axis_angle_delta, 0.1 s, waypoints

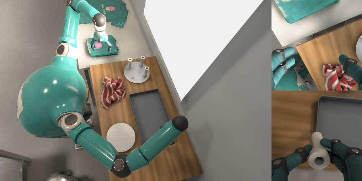R 557 -381 149, 1 0 -100, -16 99 0, 12, tips 0 -15 144, 12 14 146, -12 14 146. L 309 271 169, -1 1 -100, 91 -41 -1, 83, tips 0 51 146, 12 -49 147, -12 -50 147. Base. Camera 245 -532 1059, 21 44 -87, 96 -24 11

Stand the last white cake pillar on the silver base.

right position: -0.6 5.2 0.0; rotation: 0.99 0.09 0.06 0.5; gripper: 0.0; thumb: 0.0 1.0 -0.4; index: 0.0 -0.8 -0.3; middle: 0.0 -0.9 -0.3
left position: 0.0 0.0 0.0; gripper: 8.4; thumb: 0.0 0.0 0.0; index: 0.0 0.0 0.0; middle: 0.0 0.0 0.0
base: 0.0 0.0 0.0
